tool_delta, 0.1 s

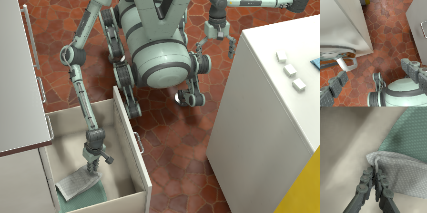R -160 1800 937, -8 99 -9, -73 -12 -68, 6. L 313 1371 1208, 9 94 -33, -96 0 -26, 116. Camera 1964, 6 81 58, 100 -7 0

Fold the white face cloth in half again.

R499515485499499501499 L500500500
